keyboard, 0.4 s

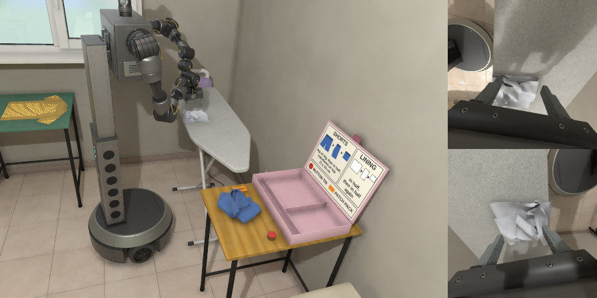R -106 872 1878, 10 97 23, -94 17 -31, 79. L -142 868 2012, 22 97 -10, 94 -18 30, 79. Base. Camera 1049, 5 53 85, 100 -9 0

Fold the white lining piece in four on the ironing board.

R> d10 f3 w9 k3 e1 j3 z9 L> d13 f2 w7 j5 z9
